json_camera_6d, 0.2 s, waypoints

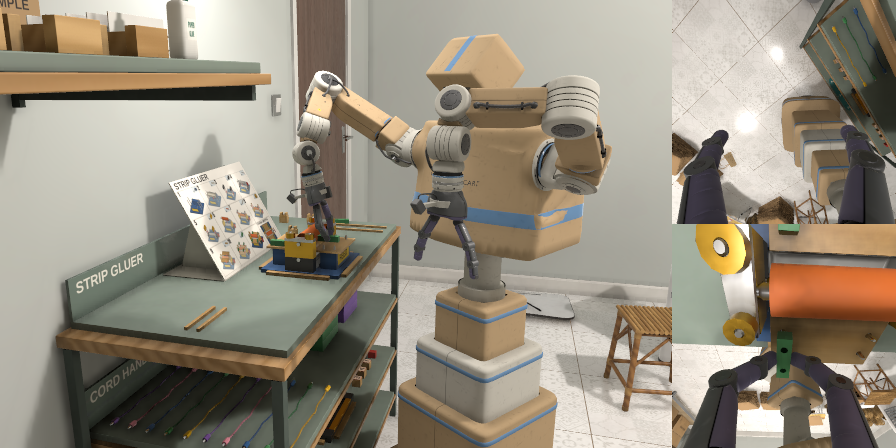R -21 32 1649, 26 95 16, 29 -23 93, 11, tips 0 -14 145, 0 13 146. L 215 76 1174, 1 97 24, -60 -19 78, 126, tips 0 75 146, 0 -74 147. Base. Camera 1354, -1 -97 -24
{"right": {"position": [-0.021, 0.032, 1.649], "rotation": [-0.920, 0.194, 0.339, 0.293, -0.231, 0.928], "gripper": 0.011, "thumb": [0.000, -0.014, 0.145], "index": [0.000, 0.013, 0.146]}, "left": {"position": [0.215, 0.076, 1.174], "rotation": [-0.802, 0.153, -0.577, -0.597, -0.188, 0.780], "gripper": 0.126, "thumb": [0.000, 0.075, 0.146], "index": [0.000, -0.074, 0.147]}, "base": [0.000, 0.000, 0.000]}

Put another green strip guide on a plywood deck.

{"right": {"position": [-0.021, 0.037, 1.649], "rotation": [-0.922, 0.189, 0.339, 0.293, -0.231, 0.928], "gripper": 0.000, "thumb": [0.000, -0.002, 0.140], "index": [0.000, -0.005, 0.138]}, "left": {"position": [0.215, 0.076, 1.174], "rotation": [-0.802, 0.153, -0.577, -0.597, -0.188, 0.780], "gripper": 0.126, "thumb": [0.000, 0.075, 0.146], "index": [0.000, -0.074, 0.147]}, "base": [0.000, 0.000, 0.000]}
